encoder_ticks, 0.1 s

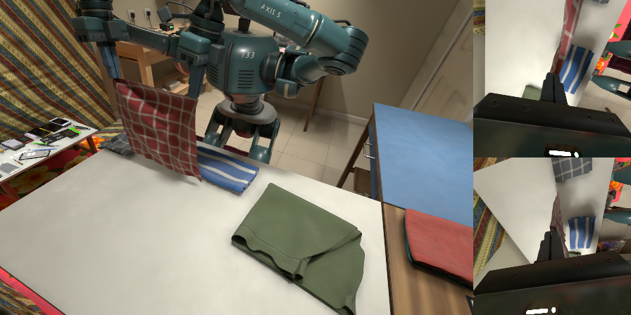R joints 112 41 -77 90 -72 104 -35, 470 -176 1063, 14 17 -98, -99 2 -13, 2. L joints 118 26 -85 86 112 -96 -24, 465 61 1065, 13 -18 -98, -99 -4 -13, 1. Torso joints 254. Base. Camera 889 336 1275, -73 -27 -62, -40 91 7
3326,2520,1168,3077,1229,3229,1655,2,3393,2342,1080,3025,3327,960,1777,1,254,0,0,2048

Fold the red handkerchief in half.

3326,2518,1173,3074,1229,3235,1655,3,3395,2341,1081,3022,3328,957,1777,3,253,0,0,2048
